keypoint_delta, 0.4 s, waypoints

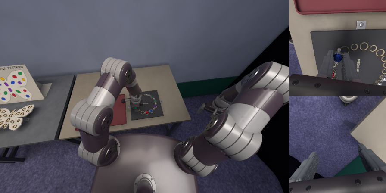R 416 654 285, 0 100 0, -87 0 49, 94. L -61 734 371, -1 100 0, 7 0 100, 23. Base. Camera 791, 0 83 55, 100 0 0

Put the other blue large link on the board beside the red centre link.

R500500500 L541510490508500492493500504 B500500500
